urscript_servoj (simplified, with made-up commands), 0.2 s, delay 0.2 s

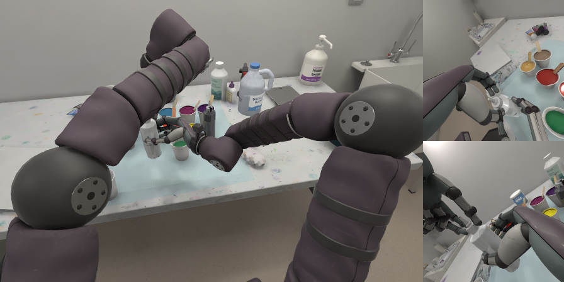R joints 4 13 -2 123 126 43 -80, 601 -54 202, 37 92 -14, 93 -37 6, 44, tips 14 10 140, 20 69 140, 4 68 140, -13 67 136, -27 66 121. L joints -46 48 -1 55 -47 106 110, 603 -50 266, -1 0 -100, -37 -93 0, 36, tips 15 -16 140, 23 -67 140, 6 -67 141, -9 -32 69, -22 -32 62. Torso joints 373. Camera 51 -34 625, 69 -28 -66, -38 -93 0
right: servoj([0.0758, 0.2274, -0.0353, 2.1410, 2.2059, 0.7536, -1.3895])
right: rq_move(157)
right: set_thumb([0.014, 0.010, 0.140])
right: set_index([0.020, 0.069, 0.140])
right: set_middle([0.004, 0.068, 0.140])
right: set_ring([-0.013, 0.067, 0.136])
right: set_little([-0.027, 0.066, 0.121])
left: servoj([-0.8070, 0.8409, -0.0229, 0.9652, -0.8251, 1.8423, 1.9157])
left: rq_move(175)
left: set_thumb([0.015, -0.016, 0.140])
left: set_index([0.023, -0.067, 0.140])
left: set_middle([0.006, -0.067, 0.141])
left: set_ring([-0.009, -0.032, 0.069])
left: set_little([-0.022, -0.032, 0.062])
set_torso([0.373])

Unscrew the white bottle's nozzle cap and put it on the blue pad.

right: servoj([0.0759, 0.2273, -0.0353, 2.1404, 2.2057, 0.7531, -1.3885])
right: rq_move(192)
right: set_thumb([0.016, 0.029, 0.137])
right: set_index([0.020, 0.058, 0.138])
right: set_middle([0.004, 0.063, 0.138])
right: set_ring([-0.012, 0.064, 0.135])
left: servoj([-0.7064, 0.4920, 0.0908, 1.4818, -0.9177, 1.2109, 1.3229])
left: set_little([-0.022, -0.031, 0.062])
